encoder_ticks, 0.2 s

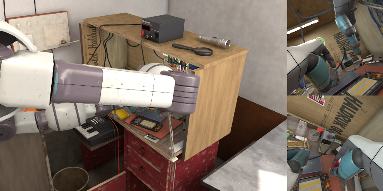R joints 93 24 -103 88 34 -69 99, 799 1 862, 8 4 -100, 96 -26 6, 0, tips 22 44 153, 25 70 155, 9 56 79. L joints 25 15 -20 92 -18 -12 42, 793 100 829, 71 -25 -65, -67 5 -74, 0, tips 24 -45 133, 27 -72 135, 9 -54 93. Torso joints 524. Base. Camera -74 -853 1592, 58 66 -47, 76 -65 3
3101,2317,881,3051,2435,1258,3176,0,22,44,153,25,70,155,9,56,79,2333,2216,1822,3095,1840,1917,2531,0,24,-45,133,27,-72,135,9,-54,93,524,0,0,2048

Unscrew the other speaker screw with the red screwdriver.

3071,2230,924,2966,2467,1024,3379,0,24,57,149,26,56,150,9,56,79,2332,2215,1822,3094,1840,1919,2531,0,24,-45,133,27,-72,136,8,-54,92,524,0,0,2048
